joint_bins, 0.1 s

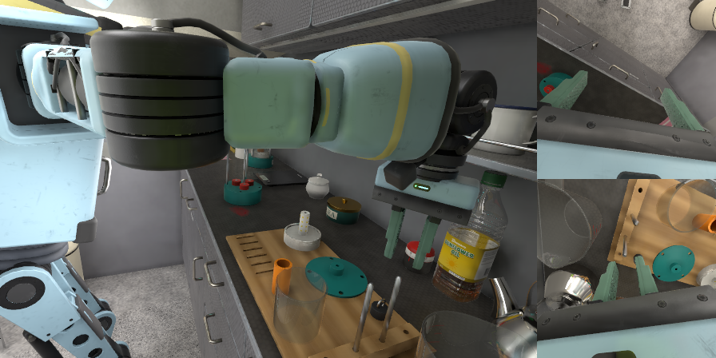R joints 104 90 -89 75 89 -93 -28, 338 -692 192, 0 1 -100, -22 98 0, 27. L joints 117 48 -83 131 -70 97 -95, 309 179 288, 0 0 -100, 0 100 0, 110. Torso joints 500. Base. Camera -44 -810 402, 64 70 -32, 75 -66 8

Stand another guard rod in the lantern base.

128 128 128 127 128 129 128 62 128 128 128 128 128 128 128 255 128 128 128 128
